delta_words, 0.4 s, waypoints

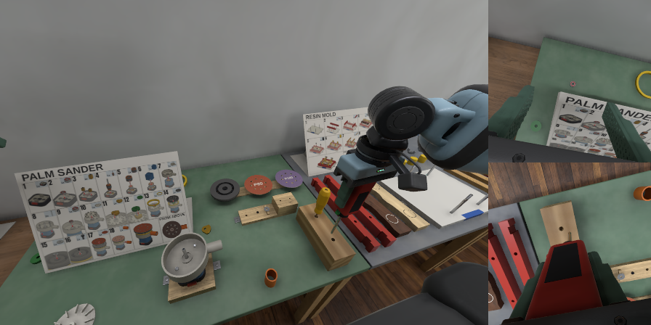R 248 309 273, 0 100 0, -96 0 -28, 42. L -603 195 331, -16 83 54, 96 0 28, 78. Base. Head -16 36. Camera 565, 0 59 80, 100 0 0

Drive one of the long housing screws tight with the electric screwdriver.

R left 148 up 30 near 32 tipaway 0 close 14 L left 1 down 1 tipaway 0 B500500500
